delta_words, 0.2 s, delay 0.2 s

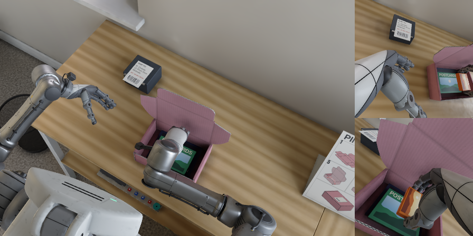R 14 1213 580, -3 100 9, 44 -7 89, 69, tips 12 8 134, 25 93 136, 6 94 135, -11 94 132. L -229 1157 683, 60 56 -58, -31 -50 -81, 104, tips 8 13 132, 25 -115 134, 7 -116 134, -11 -116 130. Base. Camera 1323, 2 87 50, 100 -3 0

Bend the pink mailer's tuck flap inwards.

R down 7 away 1 ccw 1 close 15t501533495i499482498m500490498r500496500 L right 4 up 1 away 2 tipnear 3 ccw 1 close 1t500499500m499501500r500500500 B500500500
